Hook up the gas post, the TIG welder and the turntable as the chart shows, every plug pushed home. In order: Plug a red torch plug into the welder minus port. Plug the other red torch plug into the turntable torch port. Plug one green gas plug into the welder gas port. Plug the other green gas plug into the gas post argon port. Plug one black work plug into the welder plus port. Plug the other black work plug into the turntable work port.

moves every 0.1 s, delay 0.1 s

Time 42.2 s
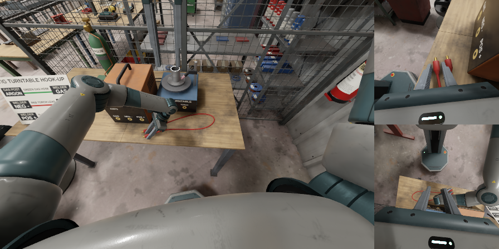C555 R488546329499598482400499500039e572478323 L437674348440576477464500593032e420571328 E491555

hold
hold
hold
L501497499
L504489500
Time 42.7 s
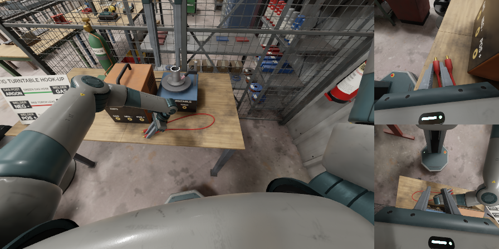C555 R488546329499598482400499500039e572478323 L437674348440576477465500594020e420571328 E491555

R499501500500501500500 L507479500501500500500
R496510508497507500500 L510476497503500497500
R492520516493513501500 L510479492505500495500
R489529524491517501500e492524521 L509485486507500493500
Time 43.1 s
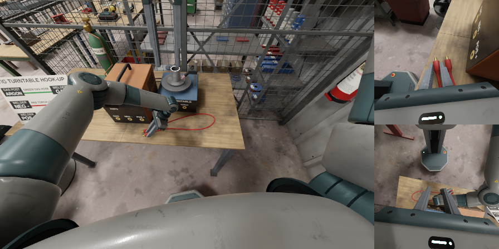C555 R487547330498598482400499502039e571479324 L439669348440577478465499594020e419567329 E491555

R486533527490519502500e491527523 L508490483508500491500
R485536528490520502500e492529523 L507493479510500489500
R484537527490521503500e493531523 L506496475511500489500
R483541526490521503500 L504498474512501489500
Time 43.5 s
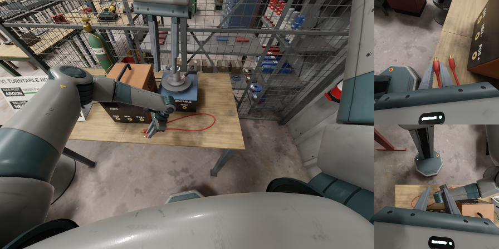C555 R483558339492595471403499523039e569487330 L442666343448584487465493594020e411562327 E491555

R482545526491521504500 L502499476512501490500
R481550525491520505500 L500500478511501492500
R479553524492520505500e495542522 L498500482510501494500
R478556521492519505500e494543521 L496500485509501496500
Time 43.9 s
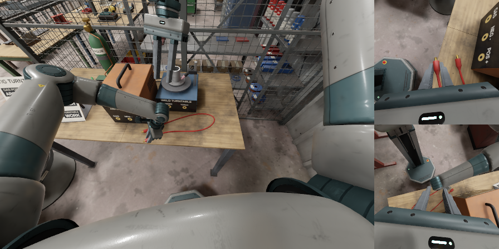C555 R477573348480591463411500546039e568499338 L443665335458591500465484592020e400559324 E491555

R478558519493518506500e494543519 L494499489508501497500
R477559515493517506500 L494498492507501498500
R477561514494516506500 L494498494507501499500
R477561512495515506500 L494498497506501501500
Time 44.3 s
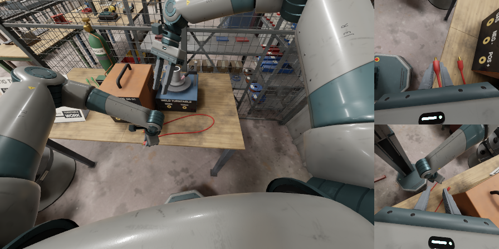C555 R470592355467585460423500564039e566513345 L441665331462592509465476591020e395559322 E491555

R478562510496515506500e493548513 L493498499505500502500
R478562508496514506500e491548511 L494498500504500502500
R478562506496513506500 L494497501504500501500
R478562505497512505500 L494498502504500501500
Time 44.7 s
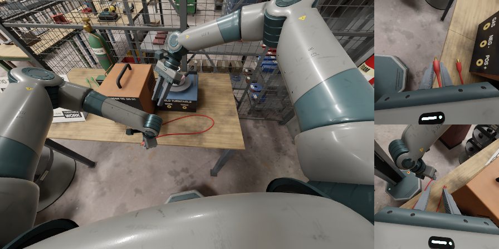C555 R462614359455580462435500576039e564529349 L439665331461591515466470589020e393560321 E491555

R478562504497512505500 L495498503504500501500
R479562503497512505500 L496498503504500501500
R479562502497512506500 L497498503
R480562501498511506500e488556498 L497499502503501501500
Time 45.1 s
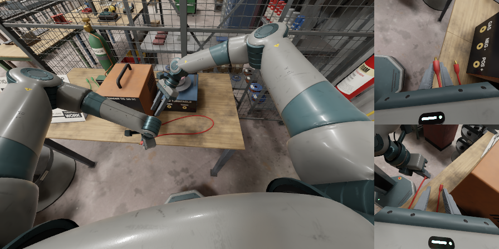C555 R454635361445576465447501585039e561547351 L437665332460590520466466588020e393560321 E491555

R481560500499510505500 L498499502503501500500
R483552500499509504500 L499499502503501500500
R486541499499507503500 L500499502
R492524499500505502500 L500499501502500500500
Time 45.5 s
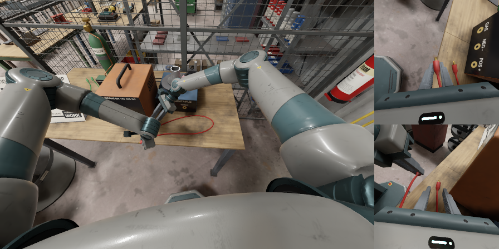C555 R448656362437571469457501590039e557564350 L436665333460589523467463587020e392560320 E491555

R497511499
hold
hold
hold
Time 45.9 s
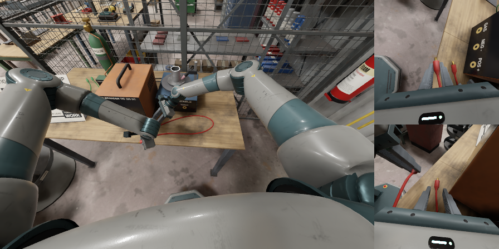C555 R445662362434570472461500592039e556570349 L436665334460588524467461586020e392560320 E491555

R494505497
R486512494500501501500
R479519490
R476522489500502501500
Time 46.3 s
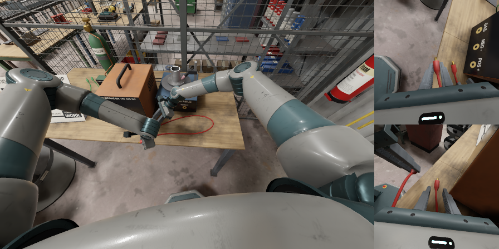C555 R444664361434570472461500592039e554572349 L436665334460588524467461586020e392560320 E491555

R477522489
R481518491
R487513494
R491508495
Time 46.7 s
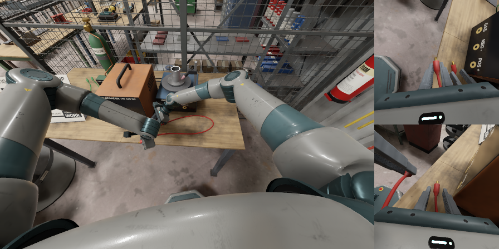C555 R436671358433569473462500593039e547579347 L436665334460588524467461586020e392560320 E491555

R496505497
R498502497500500500460
hold
R500499499
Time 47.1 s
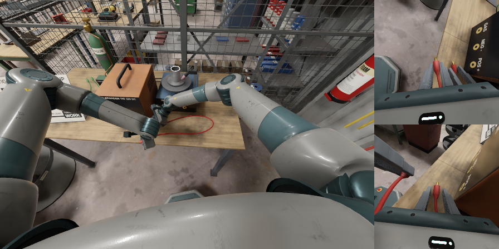C555 R433674357433569473463500593022e545581346 L436665334460588524467461586020e392560320 E491555

hold
R501497499
R505488501
R509477503501501500500 L498496502499503500500
R513472502500506503500 L489484512498513501500e480489490
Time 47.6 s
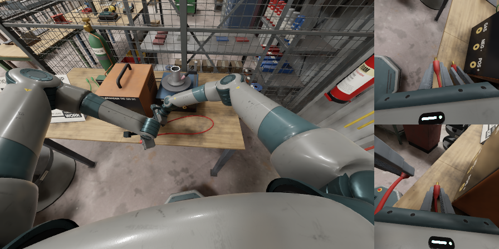C555 R434673357433569473463500593020e545581346 L436665334460588524467461586020e392560320 E491555

R514473500499513506500 L478471523496525502500e463473481
R515479497498523509500 L471464529495532501500e451469471
R516482497499531512500 L469463530495535501500
R518486497500536514500e537493501 L471468527496533501500e451474463
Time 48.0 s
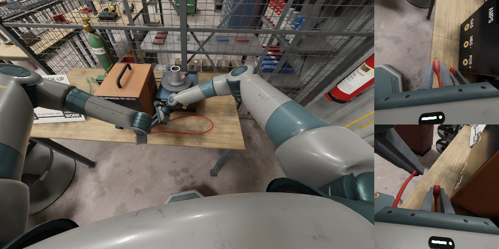C555 R438665358427566482475499597020e555573349 L430657340465589529489465593020e382553315 E491555

R520488499501538514500e531504498 L475472523497530500500e455485462
R523492502503539512500e523516495 L478477520497528500500e460489464
R527496505504540509500 L479479519497527500500
R531497507505541507500 L479482517497527501500
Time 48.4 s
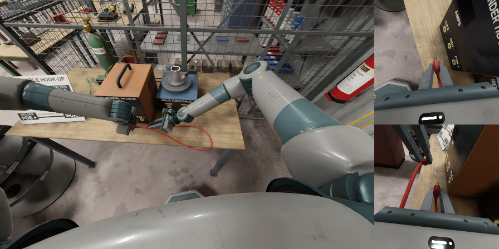C555 R444661358417553517518498598020e566572349 L421648349476590536523470592020e367545303 E491555

R534498509505542506500 L480484515497526501500e473492469
R537499512505543504500 L480487514498526502500e475497470
R540500514504543502500 L480490512498526502500e478498472
R544501517502543500500 L480494511499527503500e482502475
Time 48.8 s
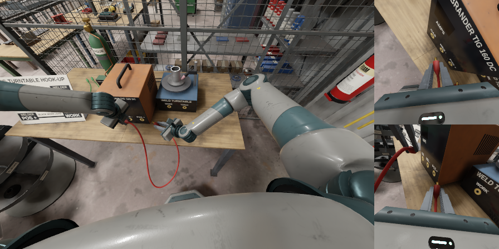C555 R454661361431546556562496579020e568584346 L414643355487592538551473582020e357541292 E491555

R548503520500543498500 L480498509499528504500e482506475
R553505525496542495500 L480504506501529506500
R557506529492541494500 L480511503503531508500e484512477
R558506533486538494500 L482523499507532509500e484523475
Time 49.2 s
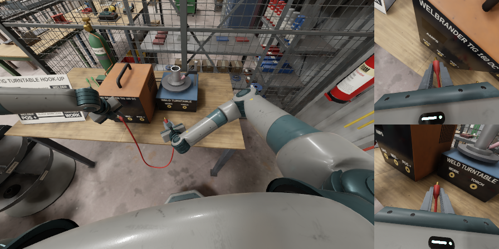C555 R470662367467548582591495540020e564595342 L407642358495591540575477561020e351542283 E491555

R556506535482533496500e502499500 L485534497512533511500e484533473
R549504532482526498500 L493544494517532510500e486541473
R539501527484519499500 L503547493520531509500e489547474
R526499518489512500500 L513540494518527507500e496543484
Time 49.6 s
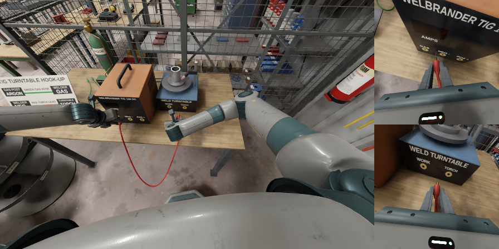C555 R488665379503563577600492502020e566596341 L401653359502586551595482527020e346552275 E491555

R514498509 L519529497514522505500e500534492
R506498503 L516516499508514502500e501520497
R503498501500501500500
hold
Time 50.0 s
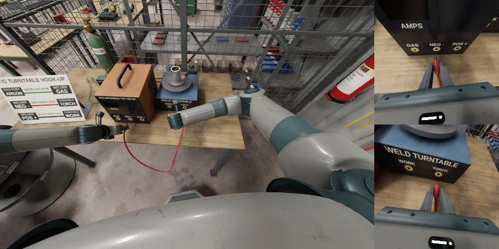C555 R495665383511571570599492492020e569593342 L405664358512576564599487497020e344563270 E491555

hold
L502499499
hold
hold
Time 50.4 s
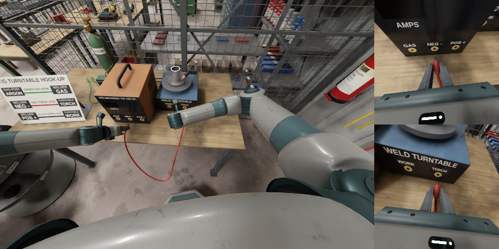C555 R495664383512570570599492492020e569593342 L406665358514576564599486495020e344564270 E491555

hold
R502499499 L503498499
hold
hold
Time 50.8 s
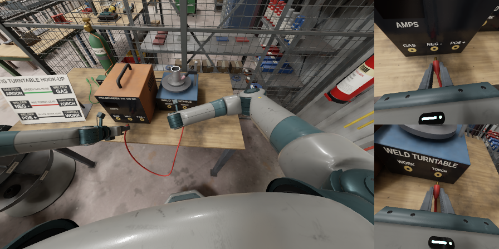C555 R495664383512570570599492492020e569593342 L406665358514576564599486495020e344564270 E491555

hold
hold
hold
L501499499
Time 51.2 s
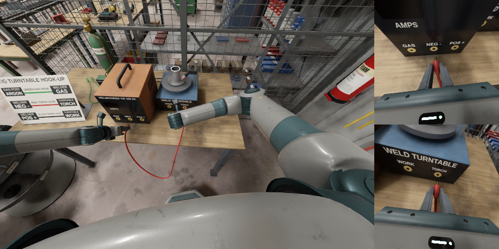C555 R495664383512570570599492492020e569593342 L407665358514576564599486495020e344564270 E491555

hold
R501499500 L501499500
R501499505 L501498505
R501499510 L501498510500501501500
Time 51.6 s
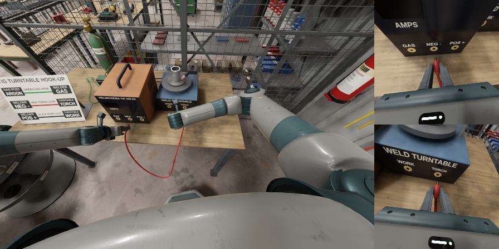C555 R495664383512570570599492492020e569593342 L407665358514576564599486495020e344564270 E491555

R501499514 L500498514
R501500514500500501500 L500498514
R501500513 L501498514
R502499512 L502498512
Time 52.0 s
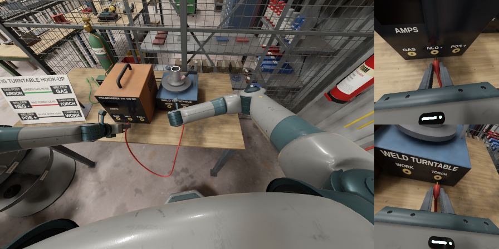C555 R495664388512570570599492492020e569593342 L406664362514576564599487495020e346564273 E491555

R502498510 L501498510
R502498508 L501498507
R502499506 L501499506
R502499505 L501499505
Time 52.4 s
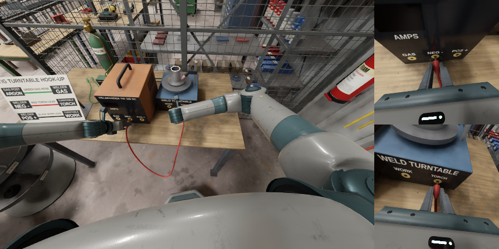C555 R495664391511571570599492492020e569592343 L407664366514576564599487494020e347563276 E491555

R502499504 L501499505
R501499504 L502498504
R501500503
hold
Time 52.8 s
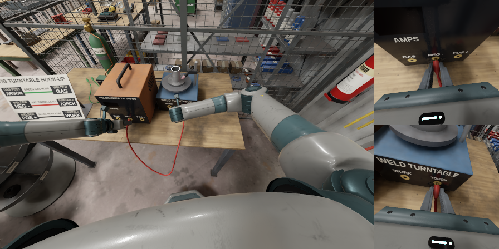C555 R496664393511570570599492492020e570591343 L407664368514576564599487495020e348563277 E491555

hold
R502500507 L502499506
R502500512 L502499511
R503500515 L502499515
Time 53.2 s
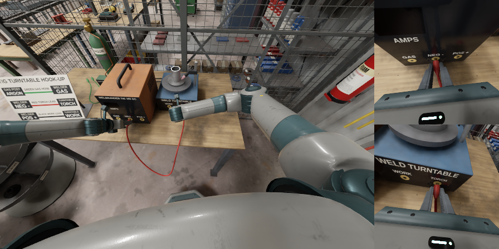C555 R496664394511570570599492492020e569591343 L407664368513576564599487495020e348563278 E491555

R503500515 L502499515
R503500515 L502499515
R502500516 L502499515
R502500513 L502499513
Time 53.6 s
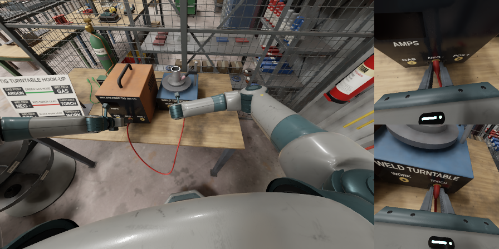C555 R496664398511571569599492492020e569591345 L407664372514577563599487495020e350562282 E491555

R502500511 L502498510
R502500504 L502498503
R501500496 L501498495
R501500495 L501498494
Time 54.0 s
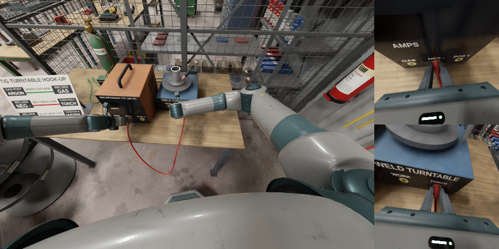C555 R496664398511572569599492492020e569591345 L407665373514577563599487495020e350562283 E491555

R501499495 L502498494
L502498495
R502499496
hold
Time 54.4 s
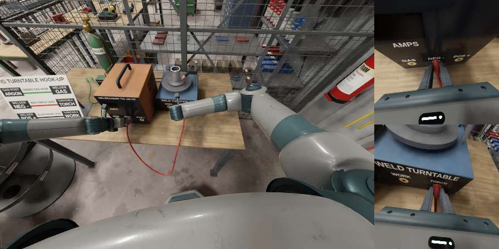C555 R496664395511571570599493492020e570591342 L407664369513576564599487495020e349563278 E491555

hold
R501498498 L501498498 B500500500
R501498498500500500500
hold
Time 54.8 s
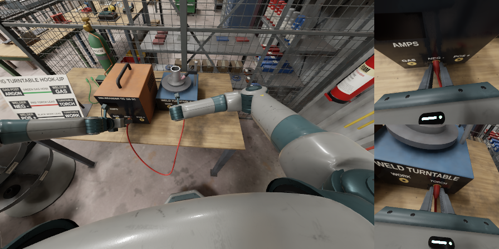C555 R496664395511570570599493492020e570591342 L407664369513576564599487495020e349563278 E491555

hold
R501499499 L501498499
hold
hold
hold
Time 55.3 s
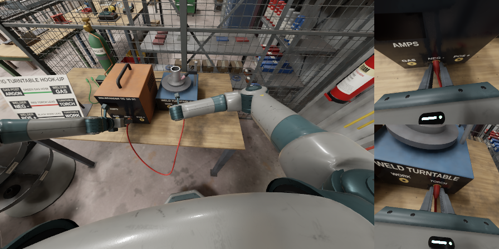C555 R496664395511570570599493492020e570591343 L407664370514576564599487495020e349563278 E491555

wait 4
R501499499500500500518 L501499499500500500518
hold
hold
L501499499
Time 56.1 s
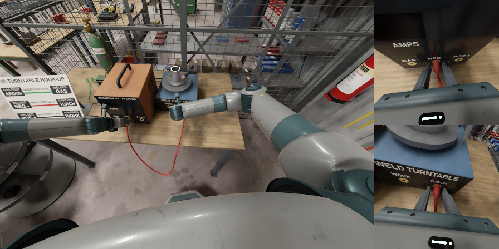C555 R496664396511570570599493492038e569591343 L407664370514576564599487495038e349563279 E491555

R501498498 L501498498
R500494489 L500493489
R499487479 L498485478500499501500
R497474472503496500497 L490474467497495502500
R496461472506493501500 L481465462494490504500
